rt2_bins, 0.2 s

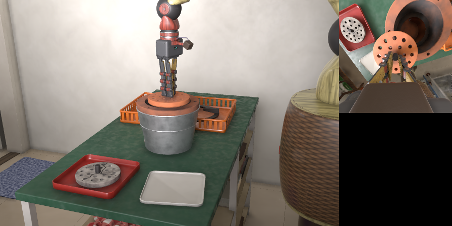R 583 84 259, 0 1 -100, -14 -99 -1, 17. Base. Camera -41 1164 611, 47 -82 -33, -87 -50 -2

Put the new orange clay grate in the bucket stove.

0 148 98 128 128 128 128 255 128 128 128
